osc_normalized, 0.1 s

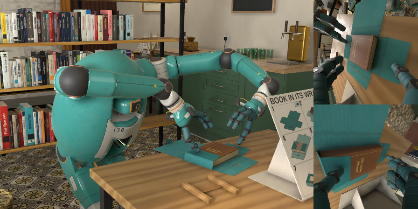R 512 27 896, 31 58 -76, -22 82 53, 95, tips 0 -56 146, 12 56 147, -12 56 147. L 566 162 892, -13 -73 -67, -13 68 -72, 104, tips 0 65 144, 12 -56 147, -12 -56 147. Base. Camera 1266 -992 1308, -67 70 -23, 72 70 1

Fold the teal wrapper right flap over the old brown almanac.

[-0.003, 0.002, -0.004, 0.000, 0.000, 0.000, -0.50, 0.000, 0.000, 0.000, 0.000, 0.000, 0.000, 0.000, 0.000, 0.000, -0.001, 0.024, -0.030, 0.006, -0.003, -0.002, -0.55, 0.000, -0.013, 0.002, 0.000, 0.000, 0.000, 0.000, 0.000, 0.000, 0.000, 0.000, 0.000]
